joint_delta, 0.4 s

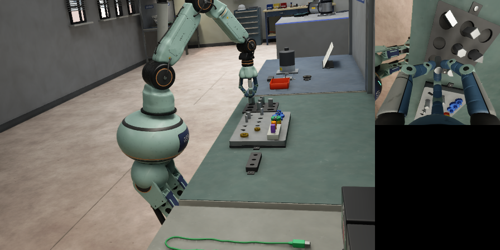R joints -44 27 107 -8 42 63, 330 331 65, -1 -1 -100, 97 -23 0, 12, tips 0 -12 146, 13 8 146, -13 7 146. Torso joints 282. Base. Camera 627 -1763 572, -28 92 -29, 96 26 -11

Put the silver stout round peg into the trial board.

R603432580510481391488t500511494i485491491m515492491 B500500500
